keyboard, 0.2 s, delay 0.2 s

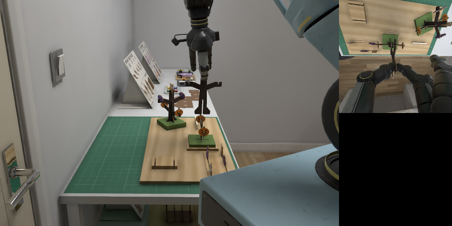R 128 239 1147, 13 98 15, -2 -15 99, 0, tips 0 -11 175, 30 97 176, 0 8 178, -30 95 177. Camera 538, 0 32 95, 100 0 0

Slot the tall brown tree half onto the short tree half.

> f6
